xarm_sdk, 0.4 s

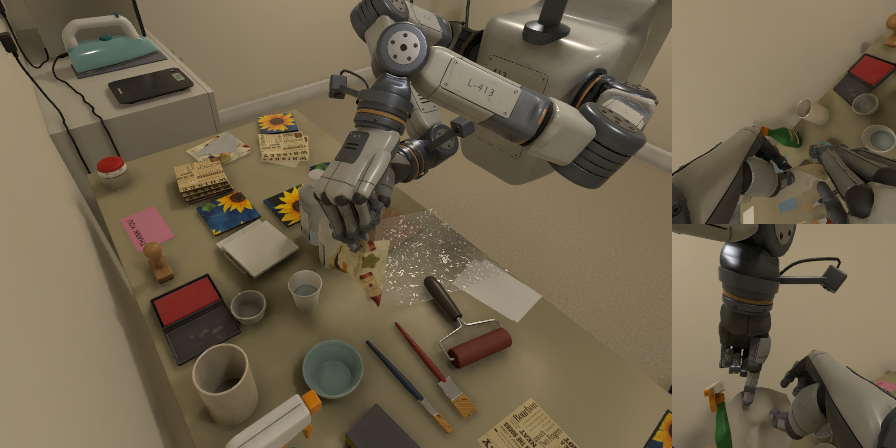R 562 99 961, 76 53 -38, 65 -57 49, 19, tips 15 23 124, 15 70 125, 6 43 75, -10 40 67, -22 39 60. L 584 148 974, -4 34 -94, -99 -10 1, 0, tips 15 -40 125, 17 -53 126, 6 -44 70, -10 -41 62, -22 -40 56. Camera 810 427 1335, -41 -60 -68, -82 57 0
right.set_servo_cartesian([561.7, 99.0, 961.4, 127.7, -51.3, 94.1])
right.set_gripper_position(168)
right.move_thumb(14.6, 22.9, 124.1)
right.move_index(15.2, 70.4, 125.1)
right.move_middle(6.1, 43.3, 74.5)
right.move_ring(-10.1, 40.3, 66.5)
right.move_little(-21.6, 39.2, 59.6)
left.set_servo_cartesian([583.9, 147.9, 973.8, 179.6, 19.9, -84.2])
left.set_gripper_position(0)
left.move_thumb(14.8, -40.5, 125.1)
left.move_index(16.6, -52.8, 125.8)
left.move_middle(6.3, -43.9, 69.6)
left.move_ring(-9.9, -40.8, 61.8)
left.move_little(-21.6, -39.9, 55.6)

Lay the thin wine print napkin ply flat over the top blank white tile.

right.set_servo_cartesian([561.8, 98.7, 961.5, 127.7, -51.3, 94.0])
right.set_gripper_position(95)
right.move_thumb(15.0, 29.5, 124.1)
right.move_index(15.3, 65.2, 125.1)
right.move_middle(6.0, 43.3, 74.6)
right.move_ring(-10.1, 40.3, 66.6)
right.move_little(-21.2, 39.2, 59.1)
left.move_thumb(15.0, -47.0, 123.2)
left.move_index(17.7, -44.6, 124.3)
left.move_middle(6.3, -43.9, 69.5)
left.move_ring(-10.0, -40.5, 62.3)
left.move_little(-21.1, -40.1, 56.3)
